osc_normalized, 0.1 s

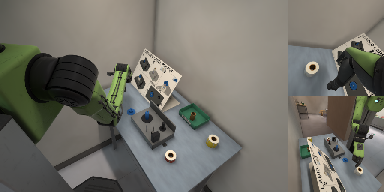R 604 -150 156, 0 0 -100, 100 2 0, 53, tips 15 0 124, 15 93 125, 6 44 74, -10 40 66. Base. Camera -226 -384 859, 72 10 -68, 14 -99 1

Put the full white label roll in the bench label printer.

[0.015, 0.109, -0.069, 0.005, 0.003, 0.071, -0.10, 0.000, 0.000, 0.000, 0.000, 0.000, 0.000, 0.000, 0.000, 0.000, 0.000, 0.000, 0.000, 0.000, 0.000, 0.000]
